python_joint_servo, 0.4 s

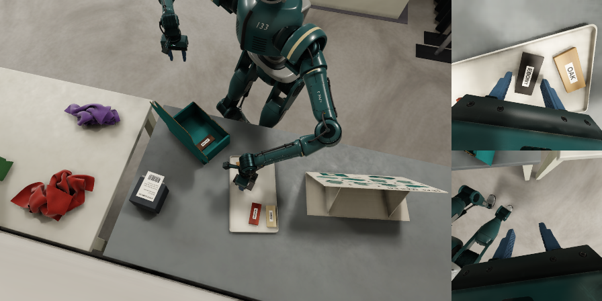R joints 48 63 -49 133 78 -104 17, 330 -248 182, 0 0 -100, 71 -70 0, 50. L joints 67 62 -92 91 79 -67 -37, 446 368 26, 0 -1 -100, -93 -38 0, 60. Torso joints 421. Base. Camera 776 662 1289, -26 -33 -91, -77 64 -1
right.servo_j([0.846, 1.094, -0.857, 2.318, 1.370, -1.808, 0.289])
right.gripper.move(0.050)
left.servo_j([1.170, 1.089, -1.613, 1.586, 1.373, -1.171, -0.643])
left.gripper.move(0.060)
torso.move(0.421)
base.move(0.000, 0.000, 0.000)

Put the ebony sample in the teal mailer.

left.servo_j([1.153, 1.081, -1.616, 1.571, 1.364, -1.151, -0.644])
